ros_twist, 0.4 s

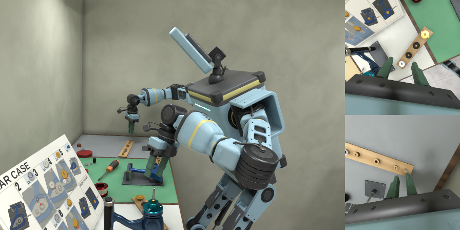R 392 -565 81, 3 -1 -100, 26 -97 1, 17. L 444 279 167, 29 2 -96, -81 -53 -25, 50. Base. Camera 660 1098 540, -30 -93 -19, -95 30 7

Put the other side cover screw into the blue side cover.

right_twist: {linear: {x: 0.001, y: -0.023, z: -0.046}, angular: {x: 0.03, y: 0.04, z: -0.04}}
right_gripper: {position: 0.017}
left_twist: {linear: {x: 0.000, y: 0.000, z: 0.000}, angular: {x: 0.00, y: 0.00, z: 0.00}}
left_gripper: {position: 0.050}
cmd_vel: {linear: {x: 0.000, y: 0.000}, angular: {z: 0.000}}
